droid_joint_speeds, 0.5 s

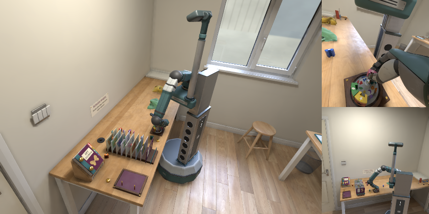R joints -99 65 80 82 -140, 32 395 48, 42 -21 -88, -37 -93 4, 9, tips 15 33 125, 20 57 126, 4 58 126. Torso joints 701. Base. Camera -641 1326 967, 51 -67 -53, -76 -65 9

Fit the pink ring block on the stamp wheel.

[0.00, 0.00, 0.01, 0.00, 0.00, 0.74, -0.003, -0.032, 0.005, 0.001, 0.036, 0.004, 0.000, 0.020, 0.002, 0.000, 0.000, 0.000, 0.000]
